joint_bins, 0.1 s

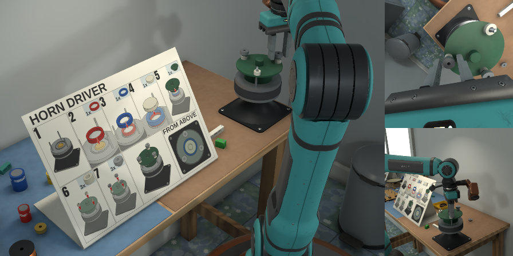R joints 39 -21 117 0 85 -23, 353 -238 181, -1 0 -100, 28 96 0, 33. Base. Camera -501 712 818, 65 -50 -58, -61 -79 0

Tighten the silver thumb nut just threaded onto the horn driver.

128 128 128 127 128 86 77 128 128 128
